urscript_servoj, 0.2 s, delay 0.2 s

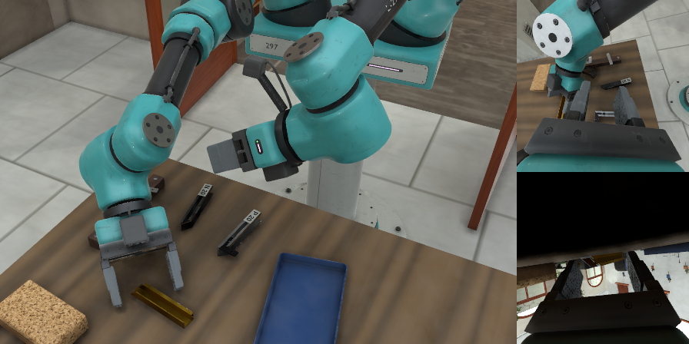R joints -8 88 16 24 38 124, 965 -26 23, 60 56 -57, -68 73 0, 72. L joints -7 64 46 40 71 -122, 805 27 156, -1 -85 -53, -91 23 -35, 40. Camera 1355 298 625, -72 -30 -63, -38 92 0
servoj([-0.1339, 1.5356, 0.2739, 0.4133, 0.6575, 2.1562]) # right
rq_move(60) # right
servoj([-0.1159, 1.1204, 0.7975, 0.7044, 1.2382, -2.1278]) # left
rq_move(147) # left

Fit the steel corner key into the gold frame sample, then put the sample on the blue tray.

rq_move(172) # right
